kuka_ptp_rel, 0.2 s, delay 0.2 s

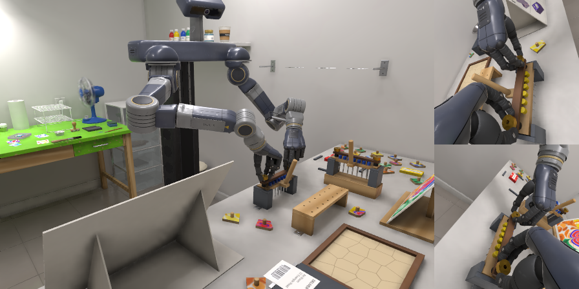R joints 43 74 -97 88 101 -54 -47, 469 -77 114, 0 0 -100, 11 99 0, 17, tips 14 29 124, 25 60 126, 7 61 126, -10 41 59, -21 40 53. L joints 43 43 -71 99 53 -74 -17, 471 69 113, 0 1 -100, -55 84 1, 18, tips 16 -29 124, 24 -61 125, 7 -63 125, -10 -41 58, -21 -40 52. Torso joints 615. Base. Camera 1007 -827 509, -69 66 -29, 70 72 -1

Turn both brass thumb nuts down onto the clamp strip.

R: PTP_REL {A1 1.75, A2 -6.81, A3 3.17, A4 5.97, A5 -22.99, A6 -6.18, A7 26.81}
R: GRIP(1.8)
L: PTP_REL {A1 -4.41, A2 4.40, A3 1.13, A4 -8.14, A5 9.96, A6 -4.91, A7 -16.82}
L: GRIP(3.1)
